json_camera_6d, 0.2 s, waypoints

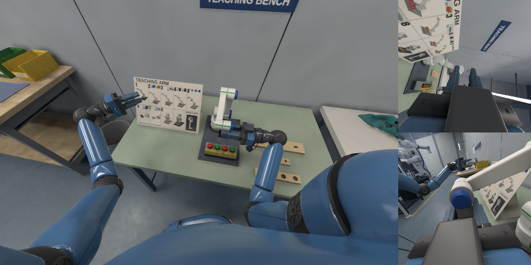R 116 -10 630, -98 -16 12, 20 -76 61, 36. L -290 -164 660, 83 -44 33, 0 -60 -80, 25. Base. Camera 1508, 0 -61 -80
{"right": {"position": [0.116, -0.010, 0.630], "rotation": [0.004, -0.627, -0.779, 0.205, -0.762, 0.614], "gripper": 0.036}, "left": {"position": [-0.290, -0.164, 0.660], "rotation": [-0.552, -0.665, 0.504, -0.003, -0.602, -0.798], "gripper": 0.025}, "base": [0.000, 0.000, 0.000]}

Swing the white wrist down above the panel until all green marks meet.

{"right": {"position": [0.119, -0.014, 0.639], "rotation": [0.004, -0.613, -0.790, 0.205, -0.773, 0.601], "gripper": 0.000}, "left": {"position": [-0.289, -0.166, 0.663], "rotation": [-0.558, -0.660, 0.504, -0.001, -0.606, -0.795], "gripper": 0.025}, "base": [0.000, 0.000, 0.000]}
